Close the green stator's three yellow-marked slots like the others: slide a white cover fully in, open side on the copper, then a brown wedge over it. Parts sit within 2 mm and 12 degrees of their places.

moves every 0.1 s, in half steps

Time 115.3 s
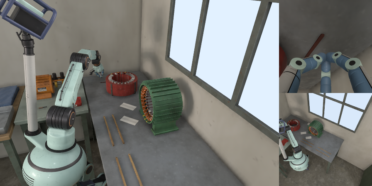C530 R418686650508591540461466586000t500493647i507504647m494505647e408611539

R523514530
R512506514
hold
Rm505498497
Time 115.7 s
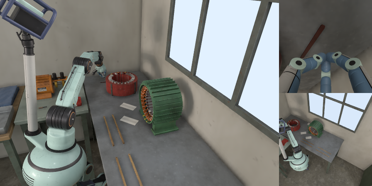C530 R421688654509591541461465585000t500493647i507504647m494505647e409617542

R500500500502500500500
hold
hold
R499514496500502500500i495498497
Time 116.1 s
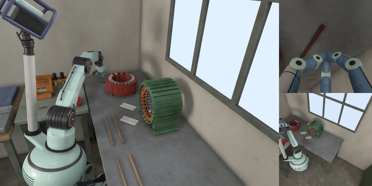C530 R421688654509591542461465585000t500493647i507504647m494505647e409617542

R499530494498504500500
R499538494498504500500
R501538496500504500500
R500530498
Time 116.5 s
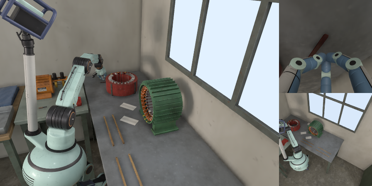C530 R421695653510591541464465586000t500494647i507505647m494505647e409618543

R500522500
R500516500
R500510500
Rt500503498
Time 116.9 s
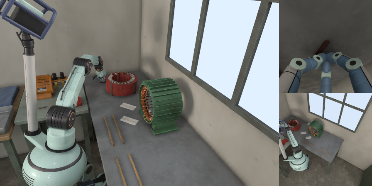C530 R421699653510591541464465587000t500494647i507505647m494505647e409619543

hold
Rt500505497i491495495m509495495
Rt500504497i494496496m507496496
R500502500t500502498i495497497m505497497
R498502498
R499502494t500502499
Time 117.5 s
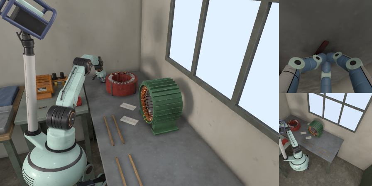C530 R421699652510591541464465587000t500494646i507505647m494505647e409618543

R498502487t500504498i494496496m506497496
R497502481t500503499i495497497m505497497
R496502477t500505497i492495495m508496495
R496502475i492496496
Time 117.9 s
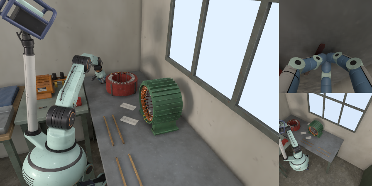C530 R420699648510591541464465586000t500495645i507505646m494505646e410614541

R494502475498500500500t500503498i494497497m506497497
R494500475t500501499i496498498m504498498
R495500479
R498502486
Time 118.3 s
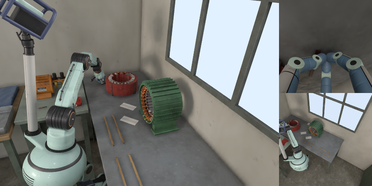C530 R419699643510591541464465587000t500494645i507505646m494505647e410609538

hold
R500500498t500504498i493496496m507496496
hold
Rt500502499i496498498m504498498
hold
R497492504t500497500i500500499m499501499
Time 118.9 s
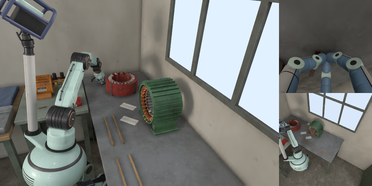C530 R419699643510591540464466587000t500494645i507505646m494505647e410608537

R497482506496496497500t500488501i508505500m491505500
R499474504487490494500t500483501i513508501m486508501
R504472499477482492500i512507501m488507501
R505472495473478493500
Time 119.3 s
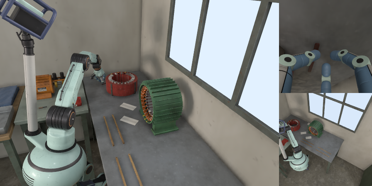C530 R419694643511594533457475586025t500479646i517511647m483511647e409611539

R505476495471478493500t500498500i503501500m497501500
R507476497470478495500t500501500
R505478497472478495500i500499500m500499500
R505484495480484497500
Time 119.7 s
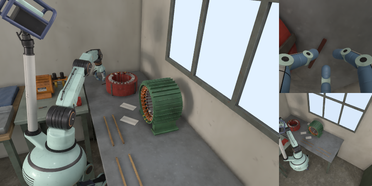C530 R420689642511598514442495581030t500477646i520512647m480512647e408624546

R503490494488490498500
R500496498494496499500i499499500m501499500
R500500500t500501501
Rm501499500
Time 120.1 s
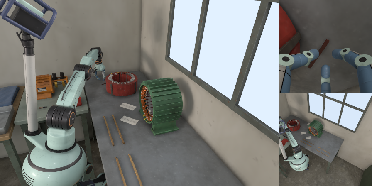C530 R420688641511599509438500578028t500478647i519511647m481512647e407632549

R500500500500500500500t500501500
R500500500
hold
hold
hold
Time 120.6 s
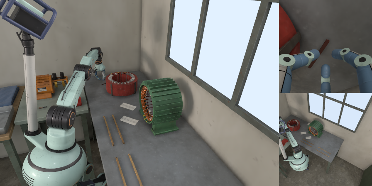C530 R420688641511599509438500578027t500479647i519511647m482511647e407632549

R502498502
hold
hold
R500502500
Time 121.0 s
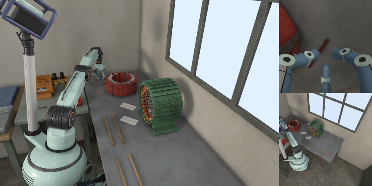C530 R421687641511599509438500578027t500479647i519511647m482511647e407634549

hold
hold
R500516502
R500532502
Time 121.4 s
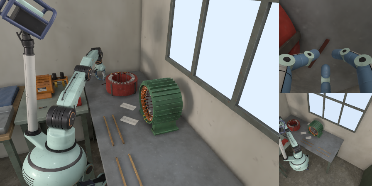C530 R421689641511599509438500578027t500479647i519511647m482511647e407634549

R500542500
R500542500
R500536500
R500526500
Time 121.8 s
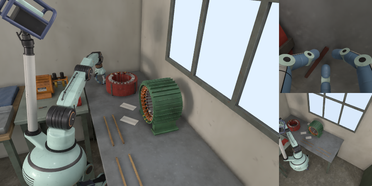C530 R421697641511599509438500578027t500479647i519511647m482511647e407633549

R500516500
R500510500
hold
hold
Ri502501501
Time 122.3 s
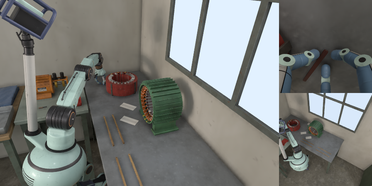C530 R420699641510599509438500578026t500479647i517510645m482511647e407633549

hold
Rt500505500i498498501m505497499
Rm505497500
Rt500505500
Rt500505500i498499501m504497500
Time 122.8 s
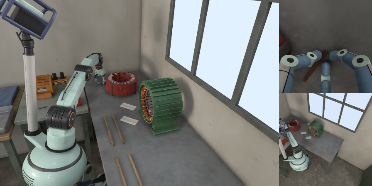C530 R420699641511599509438500578016t500484647i514508645m486509647e407633549

Rt500505500i498499501m505497500
Rt500505500i498498501m505497500
Rt500505500i498498501m505497500
Rt500505500i498498501m505497500
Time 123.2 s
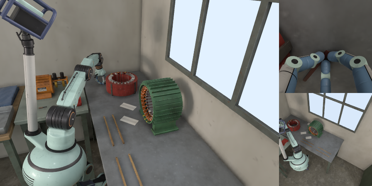C530 R420699641511599509438500578007t500490647i511507646m491506647e407633549

Rt500505500i497498501m505497499
Rt500505500i501500501m500499499
Rt500501499i499499499m504497498
Rt500504497i495496496m507494495
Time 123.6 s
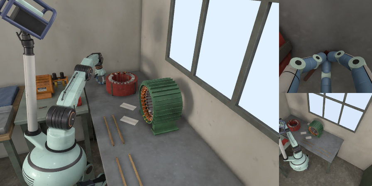C530 R420699641511599509438500578003t500493647i510507646m493506647e407633549

Rt500507495i490494494m512492493
Rm511491492
hold
R500500500
R500492500
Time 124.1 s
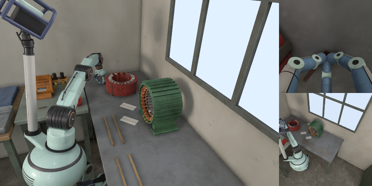C530 R420699641511599509438500578000t500493646i507506645m495506646e407633549

R500482500
R500472500
R500466500
R500466500
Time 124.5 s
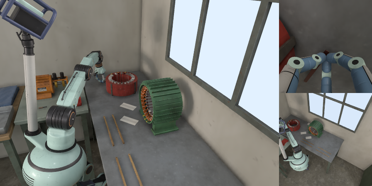C530 R421694641511599509438500578000t500492646i507506645m495505646e407633549

R500470500
R500476500
R500488500
hold
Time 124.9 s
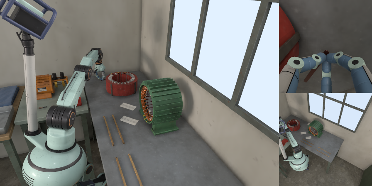C530 R421689641511599509438500578000t500492646i507506645m495505646e407634549

R500500500
hold
R498498500
R493482495500502500500
R484460485502504500500
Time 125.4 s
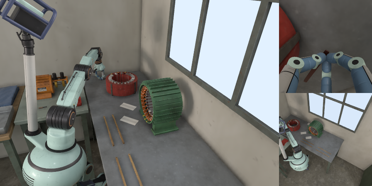C530 R420686641511599509439500579000t500492646i507506645m495505646e406632549

R472434475502504500500
R463414465502504502500
R460408463504504503500
R465410457504506503500
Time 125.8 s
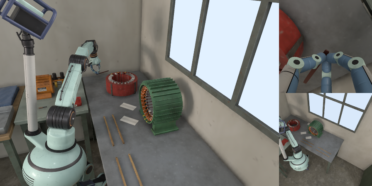C530 R412668633510599511441497581000t500492646i507506645m495505646e404613541

R476420441504508503500
R492434426504508503500
R515460411504506503500
R535488404502506502500
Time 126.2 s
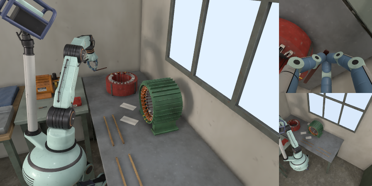C530 R412657617509599514446493584000t500492646i507506645m495505646e406592524

R547508403502506502500
R551516403502506502500
R551518403502504502500
R551518405502504500500
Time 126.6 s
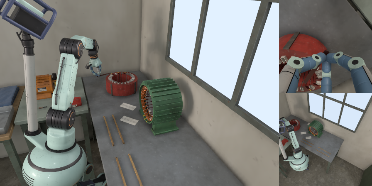C530 R423659596508598516449490586000t500492646i507506645m495505646e411578504

R551520405502506500500
R551520405500506502500
R552518407500506502500
R552518409502506502500
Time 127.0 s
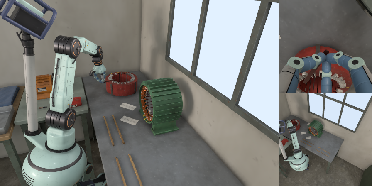C530 R434664576508598518453488588000t500492646i507506645m495505646e412571487

R550518407502506502500
R550518407502504500500
R551518405502504500500
R550518407502506500500
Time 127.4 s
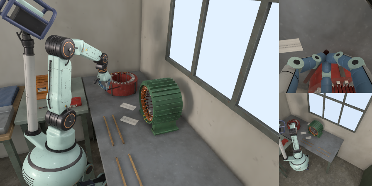C530 R445668555507598520457485589000t500492646i507506645m495505646e408567473

R550518407502506500500
R552518407502506502500
R552518407502506502500
R552518407
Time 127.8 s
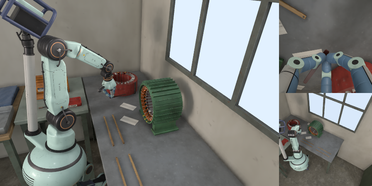C530 R456671535506597523461482590000t500492646i507506645m495505646e402566466

R551518405500504500500
R550518407502506502500
R552518407502506502500
R552520407502506500500
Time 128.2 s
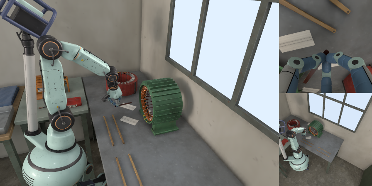C530 R467675515506597525464479591000t500492646i507506645m495505646e398566468

R554520408500506500500
R555518414500504502500
R561514441500504502500
R563512474
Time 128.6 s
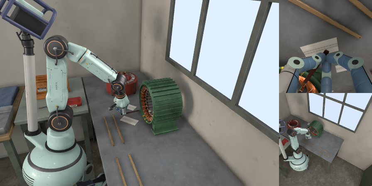C530 R480679499505596526468477592000t500492646i507506645m495505646e404567473

R551508497
R534504506
hold
R504500503
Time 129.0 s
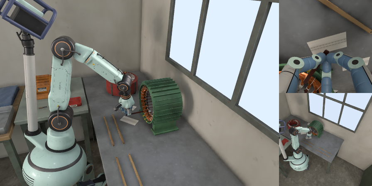C530 R486679500505597525468478592000t500492646i507506645m495505646e412568475

hold
hold
R510502504
R521502508500500502500
R533502512499500504500
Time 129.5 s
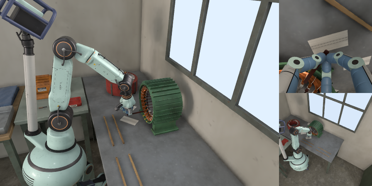C530 R488680501505597525468478592000t500492646i507506645m495505646e414568476

R536502514499500504500
R532502514
R527502511498498502500
R521504508
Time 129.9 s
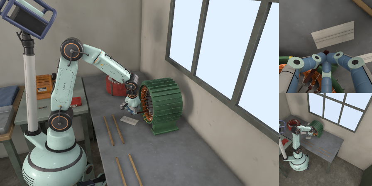C530 R495680503502597524468478592000t500492646i507506645m495505646e422570477

R517504507500500500500
R517502507
R519500507
R521502508501500496500
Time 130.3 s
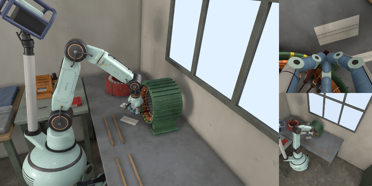C530 R499681505502597524468478592000t500492646i507506645m495505646e425572478

R523502510503502496500
R521502510503502496500
R517502505
R508502503500500498500
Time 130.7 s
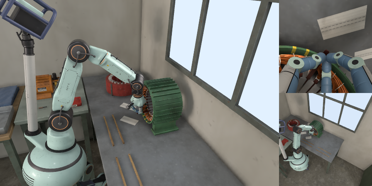C530 R503681507505597525468478592000t500492646i507506645m495505646e428573479

hold
R500500500
hold
Rm509492494
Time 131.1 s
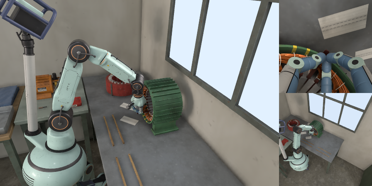C530 R503681507505597525468478592000t500492646i507506645m495505646e428573479

Rt500504497i496497497m505495495
Rt500497499i503500500m497499499
Rt500492500i507503501m491503500
Rt500491501i507503502m491504501
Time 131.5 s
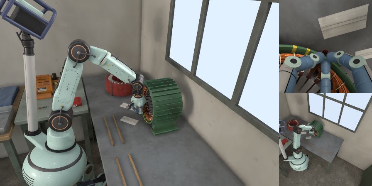C530 R503681507505597525468478592008t500487646i511506645m491506645e428573479

hold
Rt500497501
hold
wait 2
R496494497500490498500t500506500i496498500m504497500
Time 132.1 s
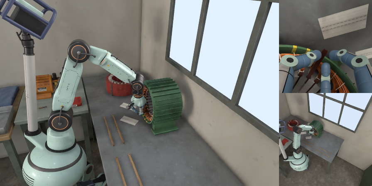C530 R503681507505597525468478592018t500483647i514508646m485509647e428573479

R491490492501480496500
R484492487501474494500t500506500i496498500m504497500
R480496486499468494500t500506500i496498500m505497500
R476500484499466494500t500506500i496498500m505498500
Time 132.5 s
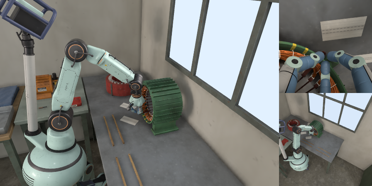C530 R500680505504596526450479584007t500490647i510506647m490506647e425572478

R476504484501466494500t500506500i496497500m505498500
R479510490501466492500i496497500m505497500
R487516496501466492500t500502499m503498499
R498516502501474494500t500506497i494497497m506496497
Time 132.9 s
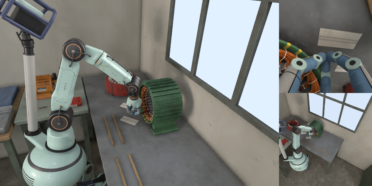C530 R496682502503596528430482569000t500493648i508504648m493505648e424571477

R511512506501486496500i494496496m506496496
R521504510501494494500
R527500511502500490500i495497497
R529498511504502489500
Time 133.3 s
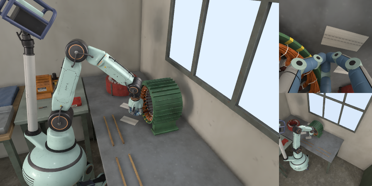C530 R500683504505596529424485564000t500494647i507504647m494504647e426572478

R530498513504504489500
R532498514504504489500
R533498512504504489500
R531498509506504489500
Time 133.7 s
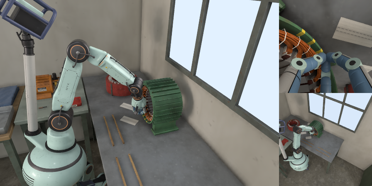C530 R507683507514594532425489565000t500494647i507504647m494504647e428573478

R531498511506504489500
R531498511504504489500t500508496i492495495m509494495
R529498511504504489500
R525498508504502490500
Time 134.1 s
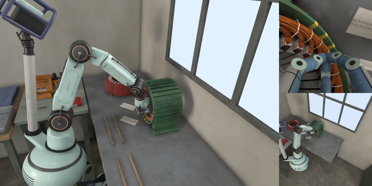C530 R514682509523591534426493567000t500494647i507504647m494504647e430573479

R519498505501500494500
R515500505501500496500
R510500504
R506500501
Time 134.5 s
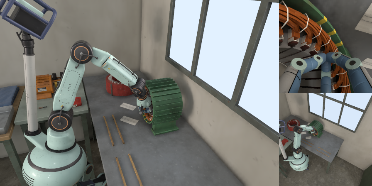C530 R517682510525590535426495567000t500494647i507504647m495505647e431574479

hold
hold
hold
R489498496500500502500t500503498i495497497m504496497
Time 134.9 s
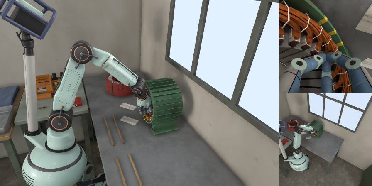C530 R517682510525590535426495567000t500494647i507504647m495505647e431574479

R473496491499500506500t500486501i510505500m489504500
R456490484496506511500t500468500i526514500m475513500
R445484480491514517500t500465500i527516500m470516500
R450482483490522521500t500475499i525514500m474515500
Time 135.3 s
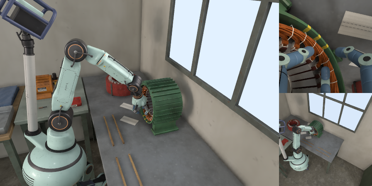C530 R507679507519593530432491572052t500463648i529516647m472516647e425572478

R462484487490526521500t500487498
R467484490488528520500t500495499
R467482490487530518500i503502500
R469482491487530516500t500499500
